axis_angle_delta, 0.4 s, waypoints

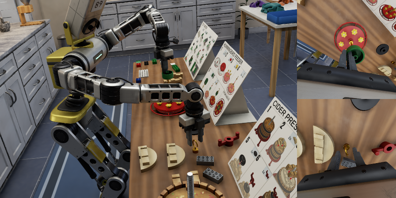R 588 -292 836, 0 0 -100, 78 63 0, 38. L 412 83 978, 0 0 -100, 62 -78 0, 5. Base. Camera 688 -1250 1506, -24 86 -44, 97 22 -10

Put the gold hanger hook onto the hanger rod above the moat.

right position: 0.0 0.0 -3.9; rotation: 0.34 -0.94 -0.09 0.1
left position: 0.0 0.0 -2.9; rotation: -0.87 -0.43 0.22 0.1; gripper: 0.0
